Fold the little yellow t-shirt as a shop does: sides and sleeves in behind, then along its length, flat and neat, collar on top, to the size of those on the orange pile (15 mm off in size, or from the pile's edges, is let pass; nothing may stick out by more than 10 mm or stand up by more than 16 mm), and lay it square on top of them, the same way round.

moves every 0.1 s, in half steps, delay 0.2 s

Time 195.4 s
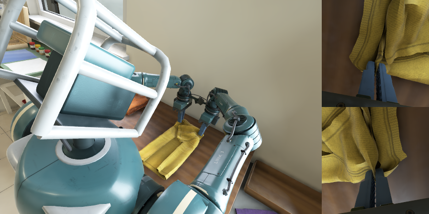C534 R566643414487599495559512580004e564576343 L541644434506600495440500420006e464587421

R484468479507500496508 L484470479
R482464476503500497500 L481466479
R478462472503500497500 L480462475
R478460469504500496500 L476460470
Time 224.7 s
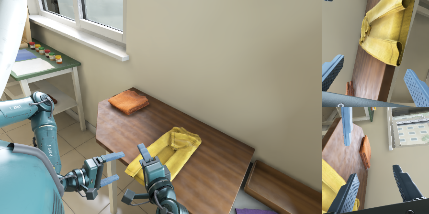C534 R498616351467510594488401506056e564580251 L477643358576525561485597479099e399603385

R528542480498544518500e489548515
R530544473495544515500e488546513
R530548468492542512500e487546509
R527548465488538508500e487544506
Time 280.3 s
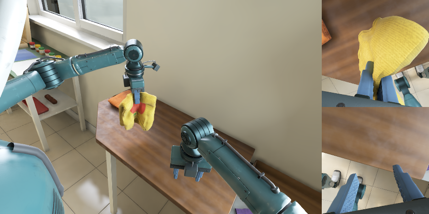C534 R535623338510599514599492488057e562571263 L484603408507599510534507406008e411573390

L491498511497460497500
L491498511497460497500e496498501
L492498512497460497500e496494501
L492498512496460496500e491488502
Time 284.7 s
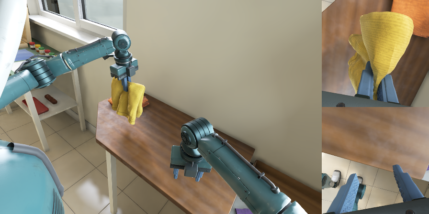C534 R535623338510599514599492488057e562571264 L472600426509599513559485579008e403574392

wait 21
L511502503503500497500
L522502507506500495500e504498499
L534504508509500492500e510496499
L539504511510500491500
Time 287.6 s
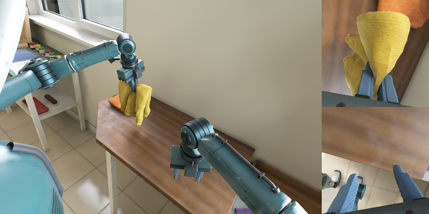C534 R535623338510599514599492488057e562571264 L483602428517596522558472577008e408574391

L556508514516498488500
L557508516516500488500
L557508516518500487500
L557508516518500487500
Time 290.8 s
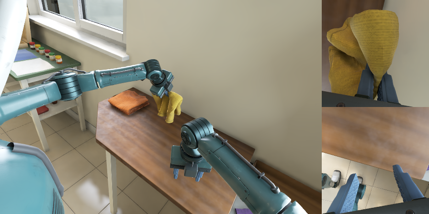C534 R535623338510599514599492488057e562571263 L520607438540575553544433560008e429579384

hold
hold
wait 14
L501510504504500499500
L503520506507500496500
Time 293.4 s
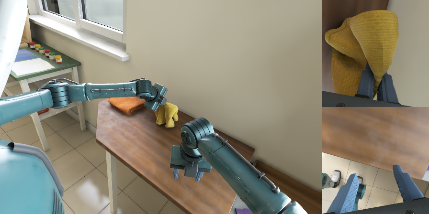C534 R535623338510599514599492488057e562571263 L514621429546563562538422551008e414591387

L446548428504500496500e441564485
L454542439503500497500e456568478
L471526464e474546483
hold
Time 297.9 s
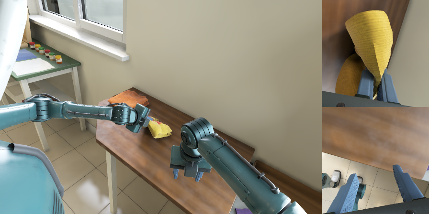C534 R535623338510599514599492488057e562571263 L501631413548559564535419547008e400605384

L482528471504500496500e480542478
L471538459504498496500e472558466
L467544454506498497500e467566457
L466546453e466568450
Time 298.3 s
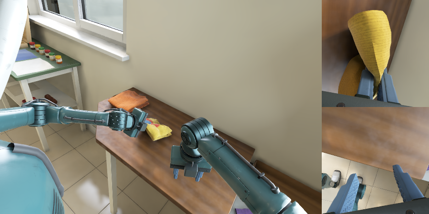C534 R535623338510599514599492488057e562571263 L498636408549557566534418545008e397612380

L466546453503500497500e464566444
L464542454e464562441
L468538459e468554443
L472530463e473542449
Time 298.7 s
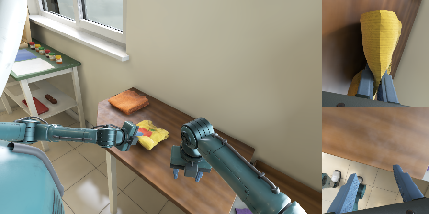C534 R535623338510599514599492488057e562571263 L490645398550554567532416544008e389626369

L478522469e479526465
L487510482
L495504494
hold
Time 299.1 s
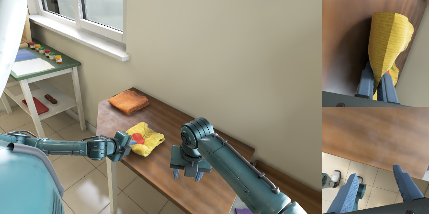C534 R535623338510599514599492488057e562571263 L486650391550554567532416543008e385632362

hold
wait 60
R496502498504496499500 L497500497
R492504494511492498503 L495500494
R486504491514490498500 L494500490501500501500
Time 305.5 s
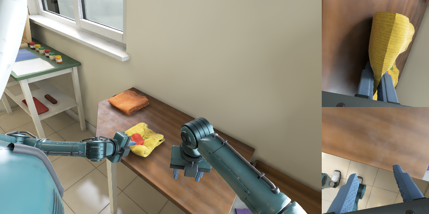C534 R535623338510599514599492488057e562571263 L486650391550554567532416544008e384632362

R485504492514488498500 L494500490
R482506492514486495500 L494500490
R481506490517486495504 L491500490e490508485
R478506490517484495500 L491500487501500499500e488510484
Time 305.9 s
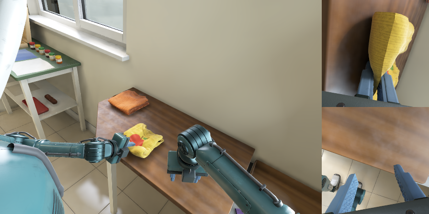C534 R532624337511596524599490495060e564573258 L484649390550554568533416543008e383632361

R478508490517484495500 L491500487
R476512492519482494500 L489498488501500499500
R475512493520482493505 L490498485501500499500
R471512491522480491500e500510476 L488500484501500499500
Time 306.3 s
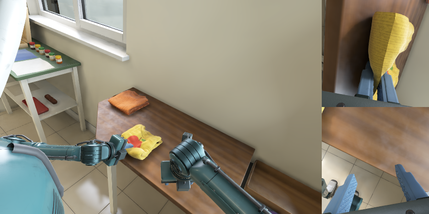C534 R527626335511592537599486505064e564575252 L482649387550553568532416542008e381633358

R469512493522480491503 L488500484503500497500e487510479
R468514494522478488500 L487500482503500497500
R466516495523478487500 L487500482503500497500
R465516497525478486500 L487498482504500496500
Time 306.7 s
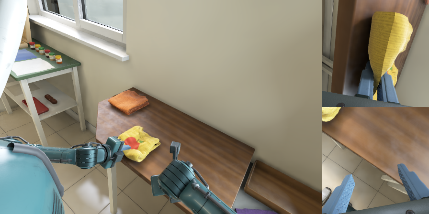C534 R521628333511584553596478516072e564578247 L480649384551552569531415541008e378635355

R462516496525478486505 L486500481506500497500e483510475
R460516498524476484500 L486502481507500496500e481514466
R463518501525476483503 L487500482509500495500e479512465
R464522505525476480500 L487500482507500493500e479510465
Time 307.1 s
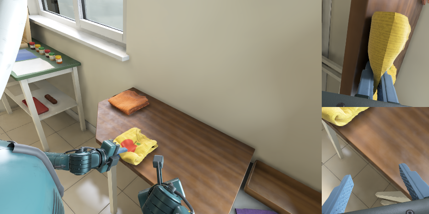C534 R514632332510573568589464526077e563585245 L477649380552549570530413539008e375637350

R463520504525476480503 L487502482507500493500e479508465
R462518502525478480500 L488502484510500494500e479508465
R463518501525478480503 L488502484512500492500e479506465
R466520504525478477500 L488502484512500492500e478506463
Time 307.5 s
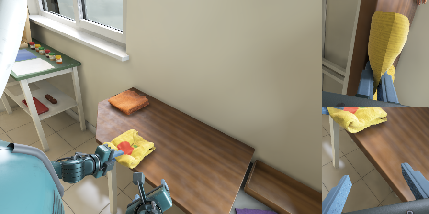C534 R506637333506559581577446534083e561593244 L474649376554542573526409534008e370638343

R468520507524480476503 L490502485512500492500e479506465
R470520508523480477500 L491502487513500491500e481504464
R471520510523480477500 L492504488513500491500e482502465
R473520508523482477500 L491504490510500491500e485502465
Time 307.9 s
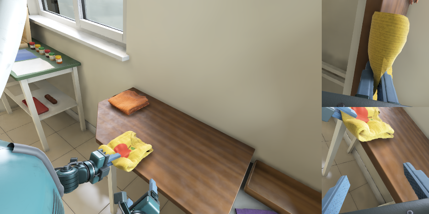C534 R499641334501544590562429534089e559601244 L472649373557533576520405526008e366640336

R474522507523482477504 L492504491509500492500e486504467
R478520509521482476500 L492502491509500495500e490502468
R481520509520484477500 L495502491509500495500e492502473
R480518510518486478500 L496502493507500496500e493500480
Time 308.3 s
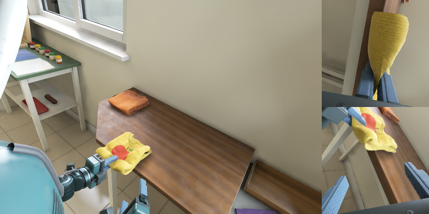C534 R493646335494530595544415529093e556607245 L470650371558523578514403518008e363640329

R482518510517486480504 L496502493506500495500
R487516509517488480500 L496500496506500495500
R488516508515488481500 L496502496504500496500
R488516508514490482500e495508515 L496502496503500497500
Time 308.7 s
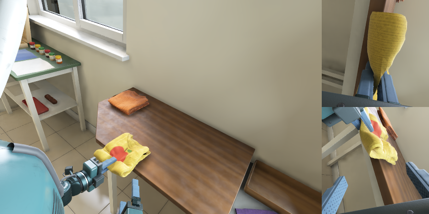C534 R489650338488519597526406522097e554610247 L469650369559517579511401514008e362640326

R491514508514490482503e495506518 L496502496503500497500e495500486
R494512508514492485500 L497500497506500497500e497504470
R495510507511492488500 Le501506462
R497506505506496492500 L499500499501500499500
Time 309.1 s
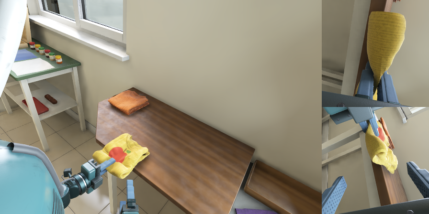C534 R487653339482511598512402513100e553612250 L468651369559514579509401511008e361640322

hold
R500502500 L500500500
hold
hold
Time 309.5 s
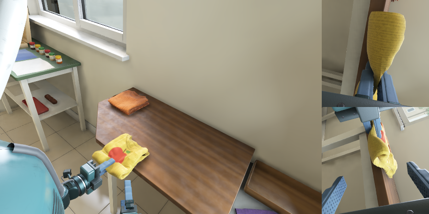C534 R487654340480508598507401509100e552613251 L468651368559512580508401510008e361640319

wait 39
R498498513
R493496528
R489496539
R487496546
R487496552501500499500
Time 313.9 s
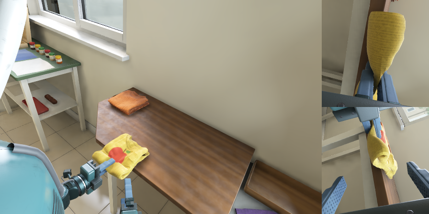C534 R486654344480508598507401509100e551614255 L468651368559512580508401510008e361640319

R487496555
R486498556501500499500e483504547
R486498556
R486500553501500499500
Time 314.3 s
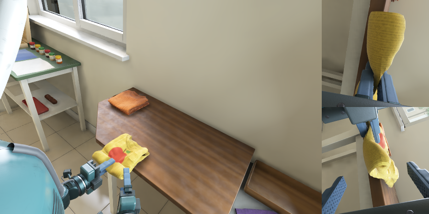C534 R483653355480507598506401508100e548616263 L468651368559512580508401510008e361640319

R487500546
R491500541
R492500534
R495500521
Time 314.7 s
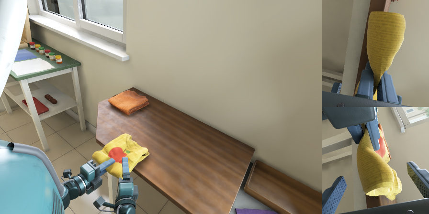C534 R481653365481506598506400507100e544617271 L468651368559512580508401510008e361640319

R498500507
hold
hold
hold
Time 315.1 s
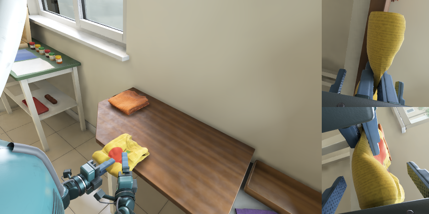C534 R480653369481506598506400507100e543617273 L468651368559512580508401510008e361640319

hold
R500500497
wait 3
R499500501501500499496
R500498503
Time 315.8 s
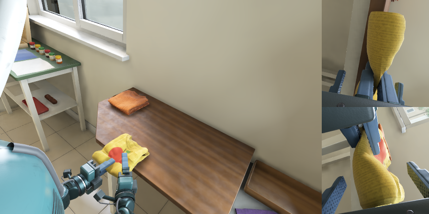C534 R480653369481506598506400508100e543617272 L468651368559512580508401510008e361640319

R500498503501498499496
R501496501
R500496500500500500496
R499494499
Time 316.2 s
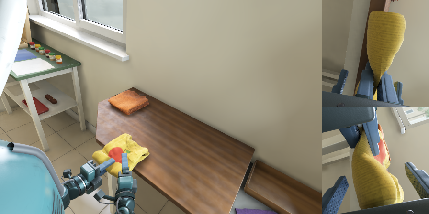C534 R480653369480506598505400507093e543617273 L468651368559512580508401510008e361640319

R499494499500500500496
hold
R501500499500500500496
hold
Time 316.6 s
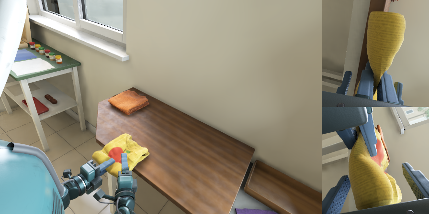C534 R480652369480506598505400507085e543617272 L468651368559512580508401510008e361640319

R500500497500500500496
hold
R500500500500500500496
hold
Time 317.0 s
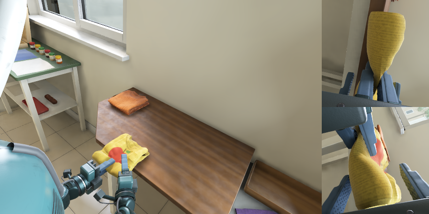C534 R480652368480506598505400507077e543617272 L468651368559512580508401510008e361640319

R500500500500500500496
hold
R500500500500500500496
hold
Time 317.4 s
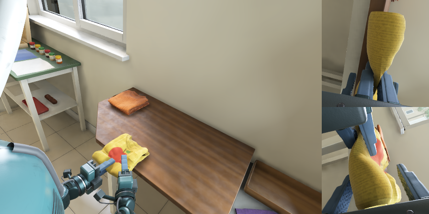C534 R480652368480506598505400507069e543617272 L468651368559512580508401510008e361640319

R500500500500500500496
hold
R500500500500500500496
hold
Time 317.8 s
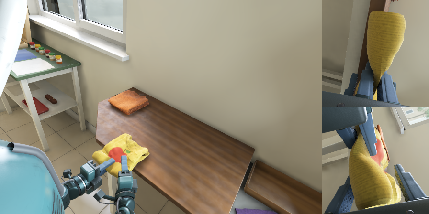C534 R480652368480506598505400507061e543617272 L468651368559512580508401510008e361640319

R500500500500500500496
hold
R500500500500500500496
hold
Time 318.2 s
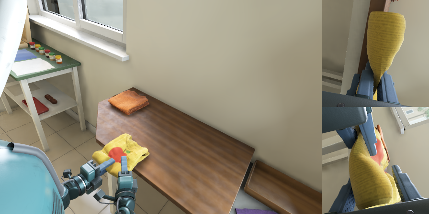C534 R480652368480506598505400507053e543617272 L468651368559512580508401510008e361640319

R500500500500500500496
hold
R500500500500500500496
hold
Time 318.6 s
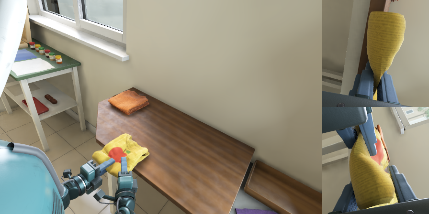C534 R480652368480506598505400507045e543617272 L468651368559512580508401510008e361640319

R500500500500500500496
hold
R500500500500500500496
hold
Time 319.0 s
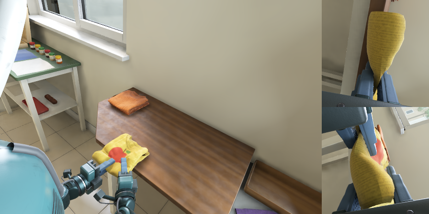C534 R480652368480506598505400507037e543617272 L468651368559512580508401510008e361640319

R500500500500500500496
hold
R500500500500500500496
hold
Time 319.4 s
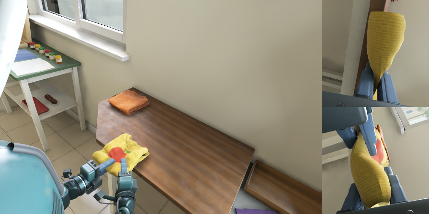C534 R480652368480506598505400507029e543617272 L468651368559512580508401510008e361640319

R500500500500500500496
hold
R500500500500500500496
hold
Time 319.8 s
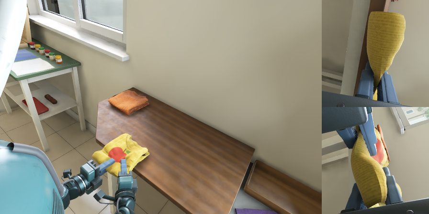C534 R480652368480506598505400507021e543617272 L468650368559512580508401510008e361640319

R500500500500500500496
hold
R500500500500500500496
hold
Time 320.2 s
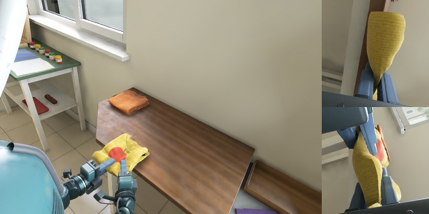C534 R480652368480506598505400507014e543617272 L468650368559512580508401509008e361640319

R500498500500500500497
hold
hold
hold
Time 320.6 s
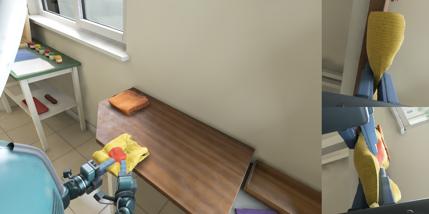C534 R480652368480506598505400507009e544617272 L468650368559512580508401509008e361640319

R501500501500500500497
R501500501500500500506
R500500500500500500506
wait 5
L500496500499500501520
L500492500497500503538
L500486500
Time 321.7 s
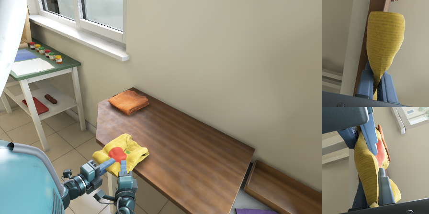C534 R480652368480506598505400507008e544617272 L468650368559512580508401509008e361640319

R500500500 L500484500497502500538
L500486500
L500488500500504500500
L498494504501508499500e487494504
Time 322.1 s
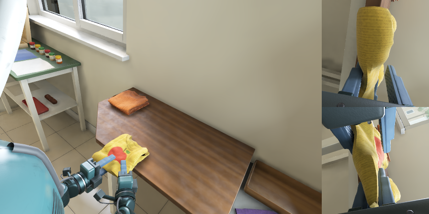C534 R480652368480506598505400507008e544617272 L468648368560515579509401512043e361640320

Re501496507 L494498508500512497500e477488504
L490500509499514499500e470484503
L488500511499518499500e467480502
L487500512497522497500e466478504
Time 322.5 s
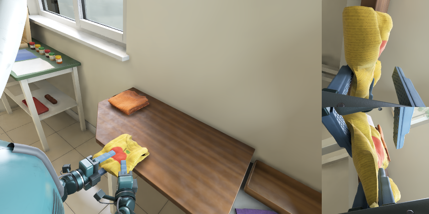C534 R480651368480506598505400507008e544616273 L468647369565514575508401511058e357638321

L488500513499524496500e466476507
L489500515499524496500e468476510
L491500516500524497500e474478510
L493500517500526497500e480484505
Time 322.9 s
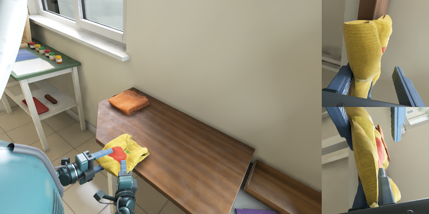C534 R480651368480506598505400507008e544616273 L465647372576513563508401511058e350633322

L495500515499526496500e487490501
L496500517500526494500
L498500515502524496500
L499500514502522496500
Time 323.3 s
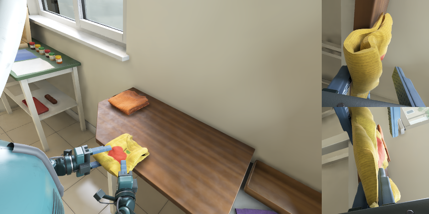C534 R480652368480506598505400507008e544616273 L464646375587511548507401510058e347631323

L501500513500520497500e502498520
L504500510500516497500e501496526
L504498510503514497500
L503500506501508499500
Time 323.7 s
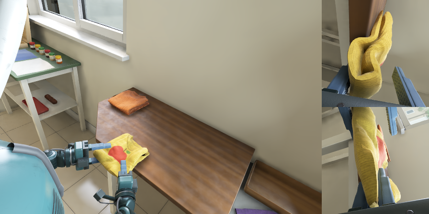C534 R480652368480506598505400507008e544616273 L464647378594508534506401508058e347630326

hold
L500500500
hold
hold
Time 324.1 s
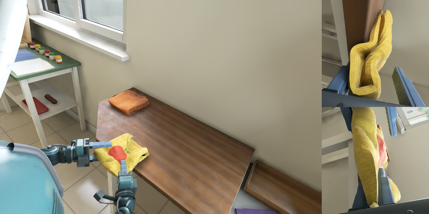C534 R480651368480506598505400507008e544616273 L464647379595507529506400507058e347630328

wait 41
L497500497500500500496
L495502494
L492504494e496500490
L493508495e496500490
L496512496e502502490
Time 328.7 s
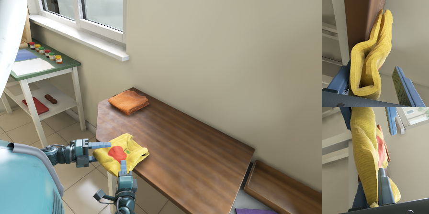C534 R480652368480506598505400507008e544616273 L463647378595507529506400507058e346630327

L497516497e505506490
L499516499500500500496e506506495
L500514500e504504499
L500508500501500499496e503502500
